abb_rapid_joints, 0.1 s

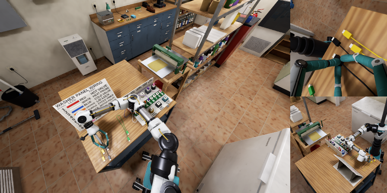R joints 91 40 -70 95 128 -103 94, 502 -82 49, -60 38 -71, 61 -36 -71, 5, tips 0 -2 197, 12 4 198, -12 5 199. Torso joints 195. Base. Head -71 56. Camera 184 -74 901, 17 -53 -83, -95 -32 0
MoveAbsJ [90.6,39.9,-70.3,95.2,128.0,-102.7,94.3], vmax, fine, tool0;
g_MoveTo 5.2;
Set_thumb [0.0,-1.7,196.7];
Set_index [11.7,4.2,198.3];
Set_middle [-11.8,5.0,198.6];
Set_torso [195.1];
Set_base [0.0,0.0,0.0];
Set_head [-71.4,55.8];

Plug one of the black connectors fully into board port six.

MoveAbsJ [91.4,47.2,-64.5,97.0,129.7,-103.2,86.0], vmax, fine, tool0;
g_MoveTo 3.6;
Set_thumb [0.0,7.3,193.7];
Set_index [-6.6,-3.8,191.3];
Set_middle [8.2,-4.0,190.6];
Set_base [0.0,-0.1,0.0];
